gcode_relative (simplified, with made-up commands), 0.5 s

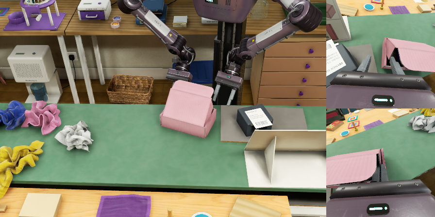R 452 -94 99, 82 1 -58, -2 -100 -5, 2. L 430 132 124, 72 -6 -69, 1 -100 10, 56. Base. Camera 1692 515 1203, -67 -36 -65, -43 90 -5

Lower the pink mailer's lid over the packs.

T1 G91 G1 X-0.5 Y0.7 Z0.1 A0.0 B0.0 C0.0 S0.2
T2 G91 G1 X39.7 Y16.0 Z19.0 A-13.0 B15.8 C-7.7 S55.5
